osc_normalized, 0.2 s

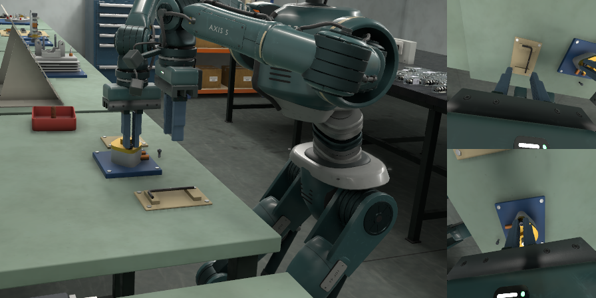R 452 29 67, 0 0 -100, 100 8 0, 8. L 419 212 139, 0 0 -100, -1 -100 0, 38. Base. Camera 735 1183 417, -38 -88 -29, -92 38 7

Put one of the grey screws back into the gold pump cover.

[0.002, 0.002, -0.001, 0.000, -0.001, -0.012, 1.00, 0.000, 0.000, 0.000, 0.000, 0.000, 0.000, 0.30, 0.000, 0.000, 0.000]
